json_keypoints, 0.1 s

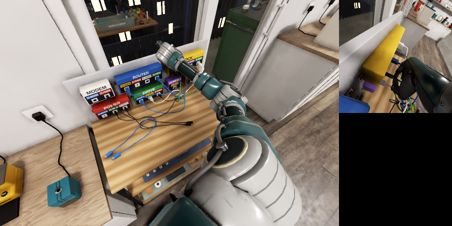R 532 -566 177, 22 -6 -97, -29 -96 -1, 0, tips 17 38 107, 19 52 109, 7 45 63, -10 43 56, -22 41 51. Base. Head -46 52. Camera 106 -61 672, 43 -44 -79, -72 -70 0
{"arm": {"points": [506.3, -559.1, 293.8, 535.2, -556.1, 176.9, 529.3, -575.2, 176.7], "thumb": [16.6, 37.9, 107.0], "index": [18.9, 52.4, 108.9], "middle": [6.6, 45.0, 62.7], "ring": [-10.2, 43.2, 55.8], "little": [-22.4, 41.5, 51.1]}, "base": [0.0, 0.0, 0.000], "head": [-0.800, 0.900]}

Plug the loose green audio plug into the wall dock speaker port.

{"arm": {"points": [503.7, -557.7, 294.6, 532.7, -554.8, 177.8, 526.8, -573.9, 177.5], "thumb": [18.2, 36.9, 105.0], "index": [19.0, 56.4, 105.9], "middle": [6.6, 44.0, 69.8], "ring": [-10.2, 41.1, 61.9], "little": [-21.4, 40.4, 54.1]}, "base": [0.1, 0.0, 0.000]}
